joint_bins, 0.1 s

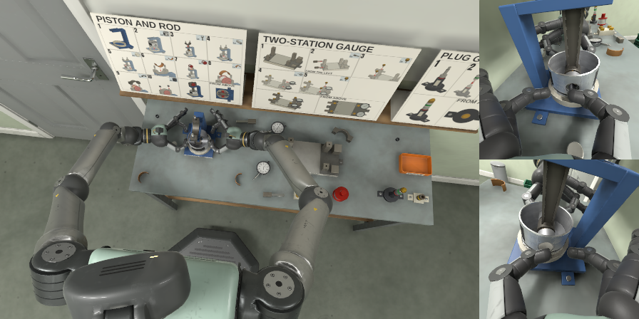R joints 50 25 -81 58 -28 34 104, 597 23 51, 11 91 -39, 95 2 30, 22, tips 0 -20 129, 23 102 129, 0 19 131, -23 102 129. L joints 38 30 -52 46 -55 43 84, 591 113 50, 21 -95 -24, -97 -17 -17, 23, tips 0 21 129, 23 -101 130, 0 -19 131, -23 -101 130. Torso joints 850. Base. Camera 165 -145 1307, 27 3 -96, 12 -99 0

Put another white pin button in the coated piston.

128 128 128 129 128 127 128 44 128 128 128 128 128 128 128 128 128 128 128 128 128 128 128 128 128 128 128 45 128 128 128 128 128 128 128 128 128 128 128 128 128 128 128 128
